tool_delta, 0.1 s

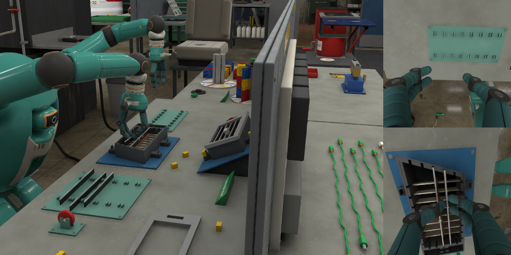R -193 488 1357, -10 99 2, -96 -10 25, 3, tips 0 -10 145, 12 10 147, -12 10 146. L -140 411 1788, 0 100 0, -25 0 -97, 60, tips 0 39 145, 12 -38 147, -12 -38 147. Base. Camera 554, 0 32 95, 100 0 0

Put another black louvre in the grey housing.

R500501490500500500511t500495500i500506500m500505500 L500500500500500500501t500500500i500500500m500500500
